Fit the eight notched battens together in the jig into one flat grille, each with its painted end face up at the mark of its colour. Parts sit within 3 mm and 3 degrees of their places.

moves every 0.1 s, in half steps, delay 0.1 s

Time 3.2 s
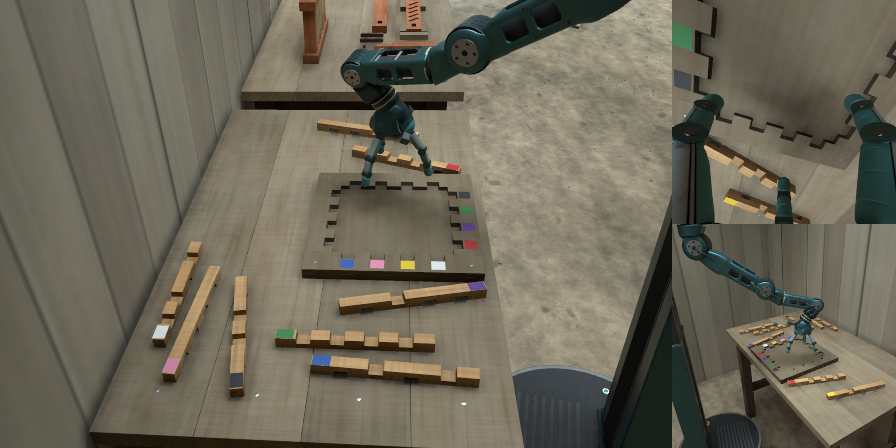C536 R526700577500600500404500528148t500416653i573542653m427542653e561618549

hold
E503489
E510464
E518434
E524414
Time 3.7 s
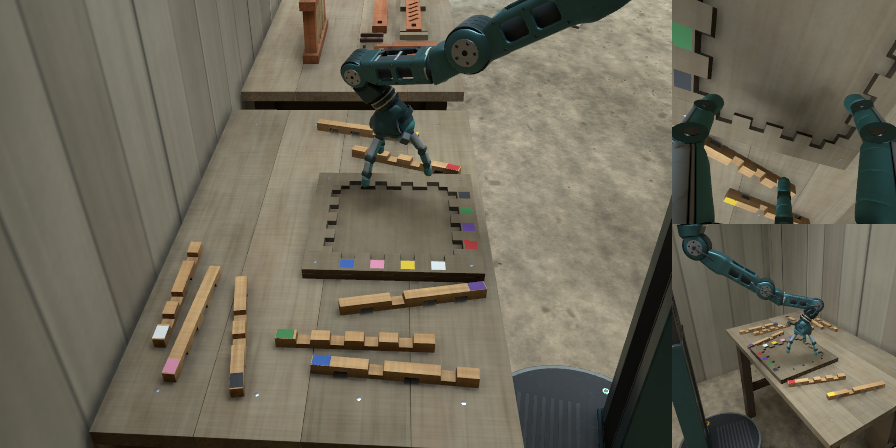C536 R526700577500600500404500528148t500416653i573542653m427542653e561618549

E524415
E518437
hold
hold
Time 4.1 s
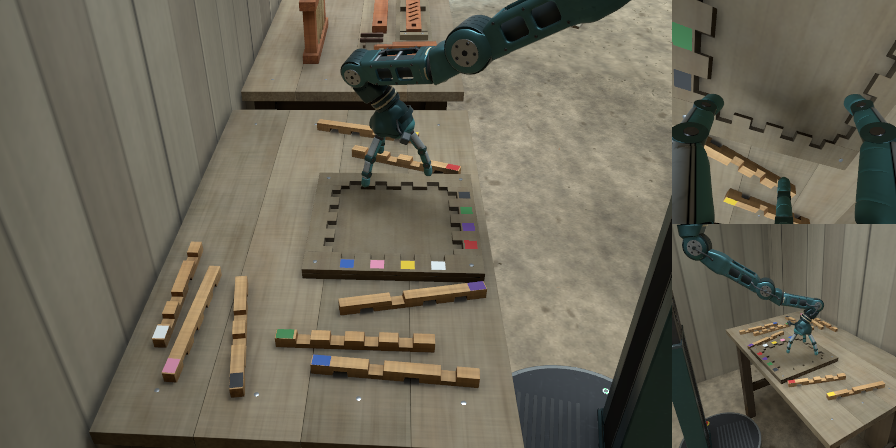C536 R526700577500600500404500528148t500416653i573542653m427542653e561618549

hold
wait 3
Rt500502500i497498500m503498500
Rt500505501
Rt500526507i497498500m503498500
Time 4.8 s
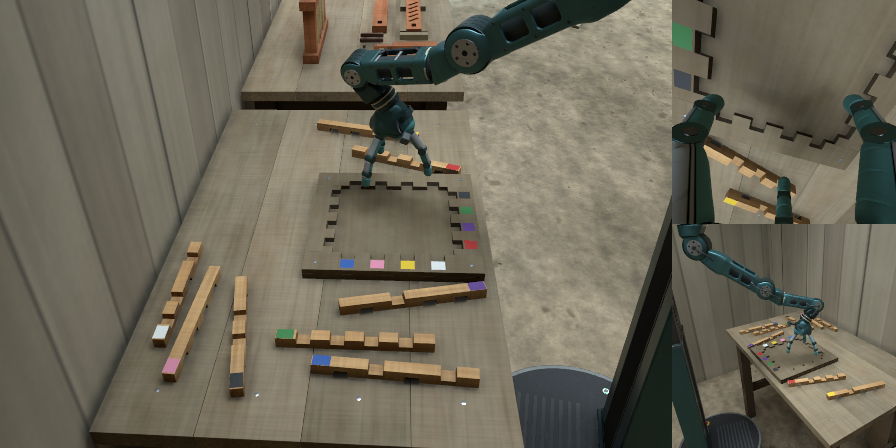C536 R526700577500600500404500528147t500417653i571541653m429541653e561618549

Rt500530507i496498500m504498500
Rt500530505
Rt500530501
Rt500530498
